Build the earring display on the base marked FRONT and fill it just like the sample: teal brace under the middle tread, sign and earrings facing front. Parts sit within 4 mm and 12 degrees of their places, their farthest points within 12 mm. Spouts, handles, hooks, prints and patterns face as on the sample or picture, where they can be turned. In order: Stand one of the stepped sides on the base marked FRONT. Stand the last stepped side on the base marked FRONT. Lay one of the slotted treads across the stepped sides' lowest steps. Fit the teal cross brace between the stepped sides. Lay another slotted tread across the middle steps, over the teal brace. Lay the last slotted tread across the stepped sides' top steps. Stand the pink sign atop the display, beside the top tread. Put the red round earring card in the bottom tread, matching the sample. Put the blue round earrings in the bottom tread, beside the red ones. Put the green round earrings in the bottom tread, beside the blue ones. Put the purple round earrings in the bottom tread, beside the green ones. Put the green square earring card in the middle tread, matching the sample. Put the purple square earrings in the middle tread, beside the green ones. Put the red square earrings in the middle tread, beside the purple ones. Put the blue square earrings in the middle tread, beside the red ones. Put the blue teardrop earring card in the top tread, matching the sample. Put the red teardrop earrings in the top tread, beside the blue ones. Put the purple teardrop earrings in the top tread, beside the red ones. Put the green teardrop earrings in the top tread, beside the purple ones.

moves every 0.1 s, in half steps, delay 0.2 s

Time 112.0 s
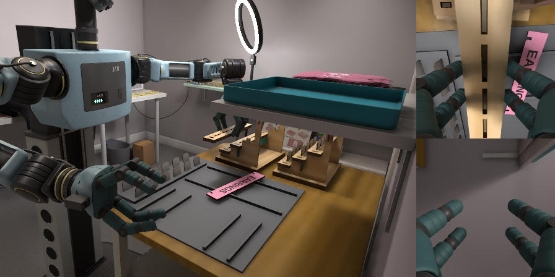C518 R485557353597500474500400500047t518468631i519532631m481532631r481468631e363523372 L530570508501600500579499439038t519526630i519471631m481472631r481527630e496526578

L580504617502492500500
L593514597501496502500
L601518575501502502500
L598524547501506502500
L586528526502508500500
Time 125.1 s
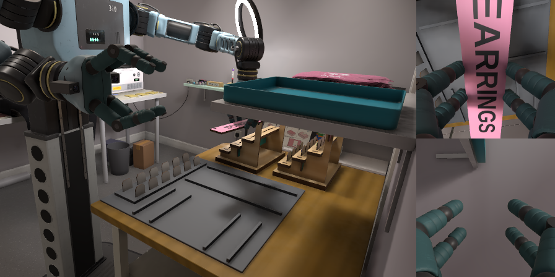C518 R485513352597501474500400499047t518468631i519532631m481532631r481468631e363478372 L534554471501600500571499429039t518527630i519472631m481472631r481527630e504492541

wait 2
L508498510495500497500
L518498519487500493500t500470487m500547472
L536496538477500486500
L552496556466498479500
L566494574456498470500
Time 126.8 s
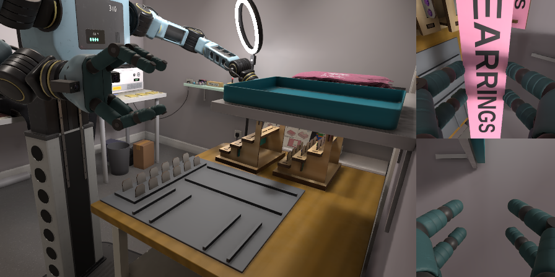C518 R485512353597501474500400500047t518468631i519532631m481532631r481468631e363478372 L567550509559551438542414469039t518527630i519472631m481472631r481527630e483495592

L514506594467488451500e442568519
L504508594471486452500e448562512
L498512582474484456500
L496520559482488467500
L496528532487492478500
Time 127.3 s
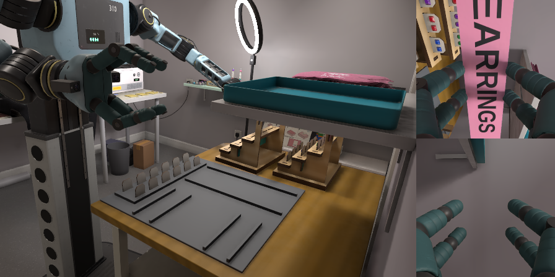C518 R485512353597501474500400500047t518468631i519532631m481532631r481468631e363478372 L571551528575512435510401493039t518527630i519472631m481472631r481527630e472506597

L497526514
L497518503497496495500
hold
hold
hold
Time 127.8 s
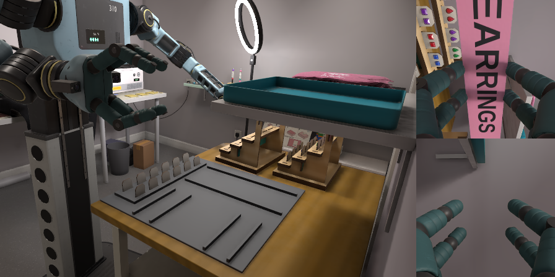C518 R485512353596501474501400500047t518468631i519532631m481532631r481468631e363478372 L571555532579501438500400499039t518527630i519472631m481472631r481527630e470511594

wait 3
L498498500
hold
hold
L498502500
L498504500500502500500
hold
L498502501
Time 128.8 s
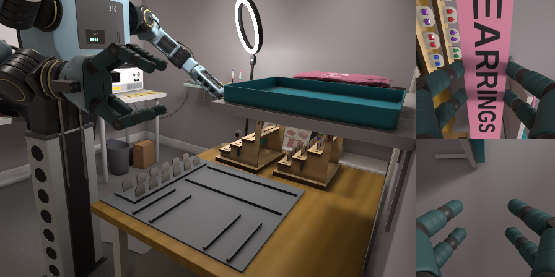C518 R485512353596501474500400500047t518468631i519532631m481532631r481468631e363478372 L571555532579501438500400499039t518527630i519472631m481472631r481527630e471512594

hold
hold
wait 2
L499500504500498502500
hold
hold
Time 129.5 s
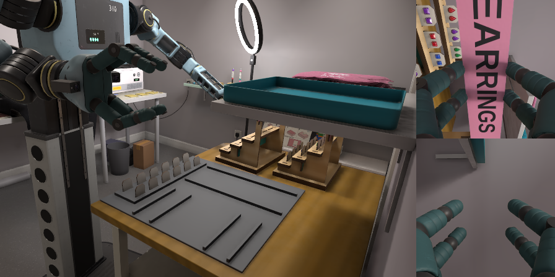C518 R485512353596501474500400500047t518468631i519532631m481532631r481468631e363478372 L571556532578501438500400499039t518527630i519472631m481472631r481527630e471512594

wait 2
L498500500500500498500
L498502500
L498504500
L498506501
hold
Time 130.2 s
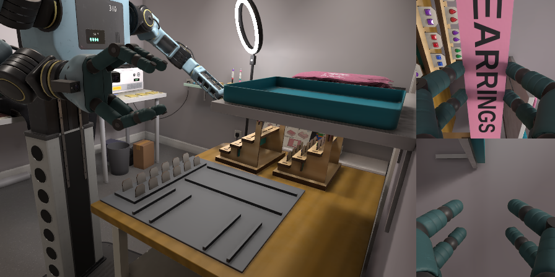C518 R485512353596501474500400500047t518468631i519532631m481532631r481468631e363478372 L571556532579501438500400499039t518527630i519472631m481472631r481527630e471512593

hold
hold
L498508500502502499500
L498518500
L498528500503500497500
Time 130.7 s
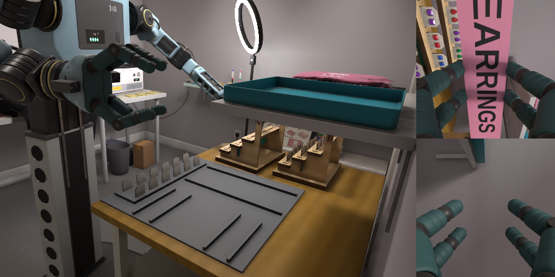C518 R485512353596501474500400500047t518468631i519532631m481532631r481468631e363478372 L571558532578501438500400498039t518527630i519472631m481472631r481527630e471513593

L498530500502500499500
L498522500
hold
hold
L498500500
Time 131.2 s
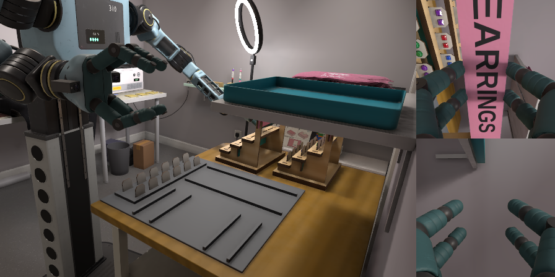C518 R485512353596501474501400500047t518468631i519532631m481532631r481468631e363478372 L571563532578501438499400497039t518527630i519472631m481473631r481527630e471516590

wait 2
L498502500500500500500
L498506500498500501500
L498508500497500503500
L498510500497500503500t500470488i500548471
L498508500498500501500
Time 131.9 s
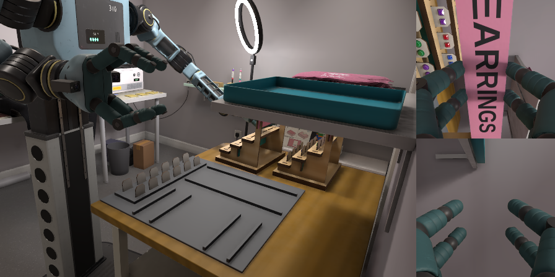C518 R485512353596501474500400500047t518468631i519532631m481532631r481468631e363478372 L571563532578501438500400498039t518527630i519472631m481473631r481527630e472516590

hold
L498508501i500546472m500546473
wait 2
L498502501t500483496i500526491m500526491r500473491
L498498501t500499500i500499500m500499500r500499500
Lt500502500i500498500m500498500r500502500
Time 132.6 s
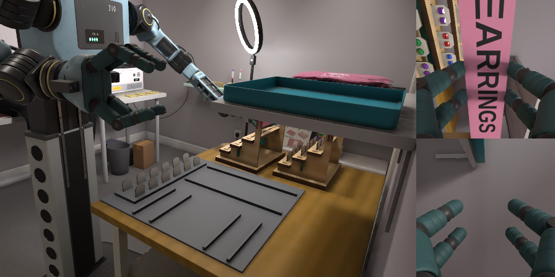C518 R485512353596500474500400500047t518468631i519532631m481532631r481468631e363479372 L571564532578500438500400500039t518528630i519473630m481473630r481528630e472517589

L498496501t500503500i500496500m500496500r500503500
L487496509t500508500i500491500m500491500r500507500
L477494517t500509500i500491500m500491500r500508500
L468480523500502502500t500505500r500506500
L460466519500504506500i500497500m500497500r500503500
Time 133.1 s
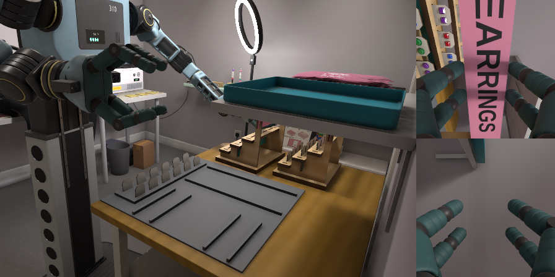C518 R485512353596501474501400500047t518468631i519532631m481532631r481468631e363478372 L570563533578501438501400499052t518535631i519467630m481467631r481534631e471515591

L446472501504510517500
L430492476505516530500
L413514452508520543500
L399526434511522554500
L390536421516520562500
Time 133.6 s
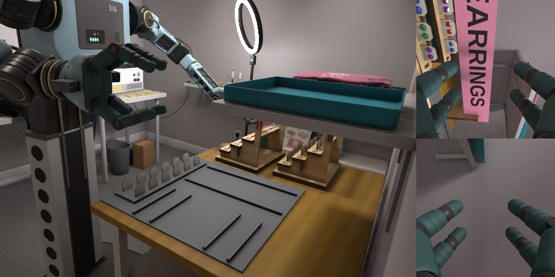C518 R485512353596500474500400500047t518468631i519532631m481532631r481468631e363478372 L559560533574512433513401497060t518538631i519462630m481462631r481538631e468503600

L387540416517518564500
L391548409519516564500
L397552407519514564500e484558488
L414550408518510560500e484586473
L434544418516506553500
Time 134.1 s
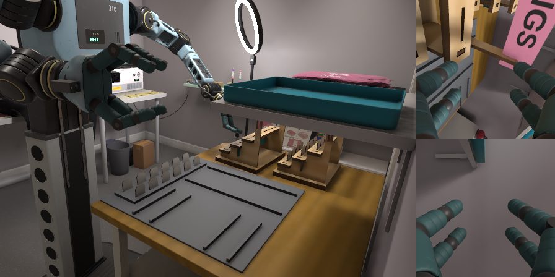C518 R485512353596501474500400500047t518468631i519532631m481532631r481468631e363479372 L535570515550549429555418482060t518538631i519462630m481462631r481538631e467501602

L458532436513502540500
L474522456508502527500
L487512478505502514500
hold
hold
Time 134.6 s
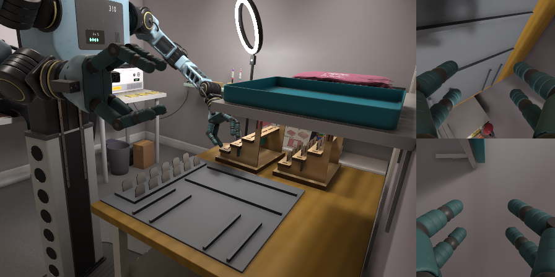C518 R485512353596501474501400500047t518468631i519532631m481532631r481468631e363479372 L523579500528569433577443473060t518538631i519462630m481462631r481538631e466514595

hold
hold
L492502498503500503500t500494500i500506500m500506500r500494500
L485504492509502506500t500488500i500512500m500512500r500488500
L469510484518504511500t500488500i500512500m500512500r500488500
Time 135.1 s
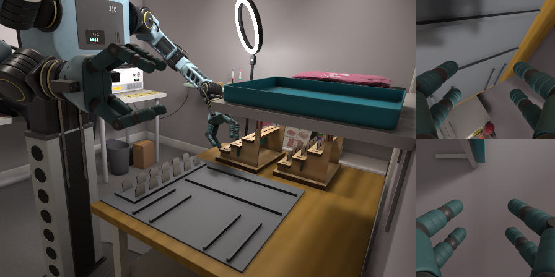C518 R485512353596501474500400500047t518468631i519532631m481532631r481468631e363479372 L523579499526570434578444472058t518537631i519463630m481463631r481537631e467515595

L455516474530504514500t500488500i500512500m500512500r500488500
L433524465541504516500t500489500i500511500m500512500r500488500
L414530458550502514500t500490500i500511500m500512500r500488500
L396536456555500512500t500496499i500506499m500506499r500494499
L387538457556498506500t500486495i500522492m500521491r500478491
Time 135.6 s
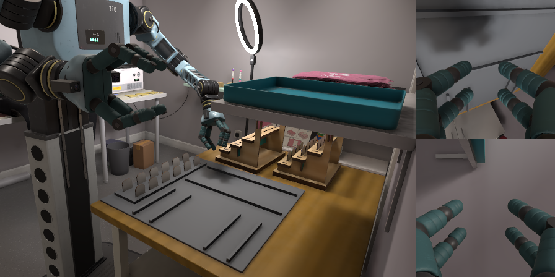C518 R485512353596501474501400500047t518468631i519532631m481532631r481468631e363479372 L511584493516586452582461458022t518518631i519480631m481481631r481519631e468522587

L384538463551500502500t500498500i500504499m500505499r500495499
L383538473545502501500t500489496i500517493m500517493r500483493
L399538485536504505500t500505503i500493504m500493504r500507504
L419538494527504507500
L452540501515504508500
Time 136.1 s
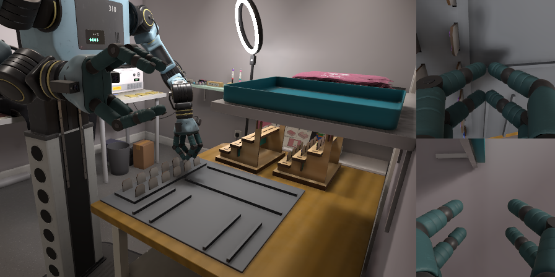C518 R485512352596501474500400499047t518468631i519532631m481532631r481468631e363479372 L487593487513598486583481447000t518509628i519494627m481493628r481507628e467536570

L479542501507502506500
L498540501
L502532500r500501500
L500518500
L500508502
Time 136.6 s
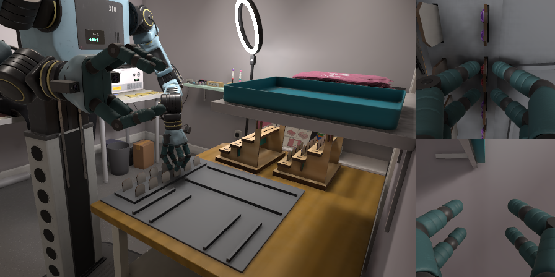C518 R485512353596501474500400499047t518468631i519532631m481532631r481468631e363479372 L481602486510599493583488445013t518515631i519486631m481486631r481514631e465538565

hold
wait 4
L499500504
hold
hold
hold
